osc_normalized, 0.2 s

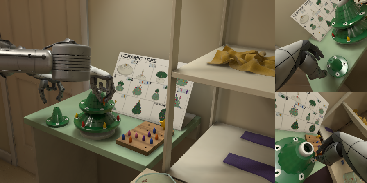R 637 -212 175, 3 -17 -98, 91 -40 9, 3, tips 17 40 134, 26 61 136, 7 59 135, -11 47 61. L 515 46 109, 1 0 -100, -100 0 -1, 44, tips 14 -21 134, 25 -81 135, 7 -81 135, -11 -44 71. Base. Camera 86 -1229 655, 54 76 -36, 82 -57 2

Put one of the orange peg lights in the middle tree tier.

[-0.030, 0.027, -0.028, 0.003, -0.002, -0.078, 1.00, 0.000, 0.000, 0.000, 0.000, 0.000, 0.000, 0.000, 0.000, 0.000, 0.000, 0.000, 0.000, 0.000, 0.003, 0.000, 0.000, 0.000, 0.000, 0.15, 0.000, 0.000, 0.000, 0.000, 0.000, 0.000, 0.000, 0.000, 0.000, 0.000, 0.000, 0.000, 0.000, 0.000, 0.000]
